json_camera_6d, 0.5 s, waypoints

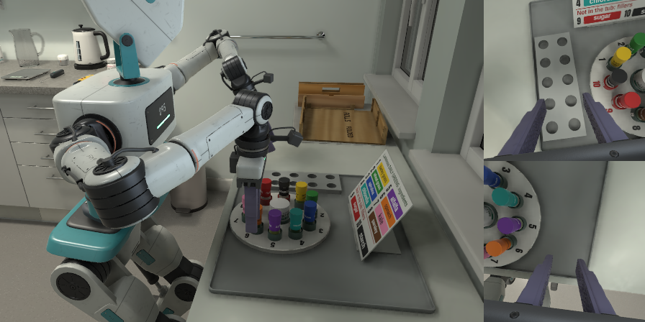R 24 130 845, 2 90 45, -14 44 -89, 40. L 92 -56 1216, 44 83 34, -14 44 -89, 62. Base. Camera 642, -1 -90 -44
{"right": {"position": [0.024, 0.130, 0.845], "rotation": [0.989, 0.050, -0.137, -0.145, 0.442, -0.885], "gripper": 0.040}, "left": {"position": [0.092, -0.056, 1.216], "rotation": [0.884, -0.348, -0.311, -0.141, 0.436, -0.889], "gripper": 0.062}, "base": [0.000, 0.000, 0.000]}

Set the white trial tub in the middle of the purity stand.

{"done": true}
